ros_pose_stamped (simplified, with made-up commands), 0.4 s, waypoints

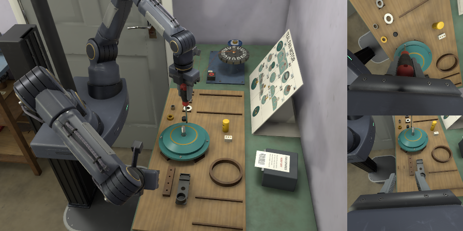R 389 -418 212, 1 71 -71, 100 -2 0, 50. L 455 -20 201, 0 1 -100, 85 -53 0, 32. Base. Camera 605 -986 958, -15 74 -66, 99 15 -6
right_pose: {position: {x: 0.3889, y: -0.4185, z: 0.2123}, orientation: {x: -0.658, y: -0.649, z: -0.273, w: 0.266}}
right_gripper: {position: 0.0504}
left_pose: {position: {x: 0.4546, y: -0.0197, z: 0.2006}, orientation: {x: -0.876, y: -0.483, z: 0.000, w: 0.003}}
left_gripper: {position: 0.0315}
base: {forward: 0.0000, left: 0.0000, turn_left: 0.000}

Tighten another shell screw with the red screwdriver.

right_pose: {position: {x: 0.3891, y: -0.4187, z: 0.2123}, orientation: {x: -0.658, y: -0.649, z: -0.273, w: 0.267}}
left_pose: {position: {x: 0.4518, y: -0.0172, z: 0.1959}, orientation: {x: -1.000, y: -0.016, z: 0.001, w: 0.002}}
left_gripper: {position: 0.0000}
base: {forward: 0.0000, left: -0.0002, turn_left: 0.000}
